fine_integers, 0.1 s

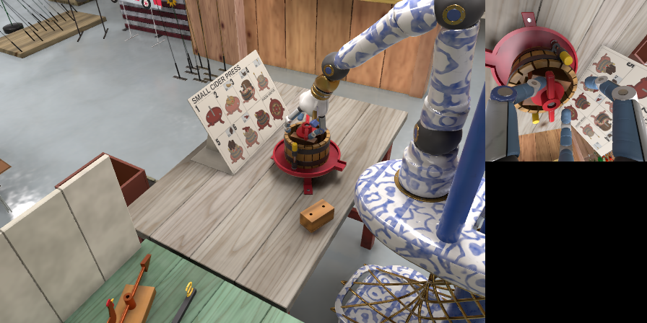R 436 67 193, 42 3 -91, 91 8 42, 68, tips 0 -43 147, 36 20 147, -36 21 147. Base. Camera -172 945 914, 55 -55 -62, -75 -66 -8
43619,6690,19256,19047,20713,4534,6843,0,-4302,14675,3630,2041,14700,-3637,2097,14656,0,0,0

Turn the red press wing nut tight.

44093,7035,19286,19044,20711,4546,6782,0,-4185,14667,3659,2052,14705,-3592,2081,14659,-7,19,0
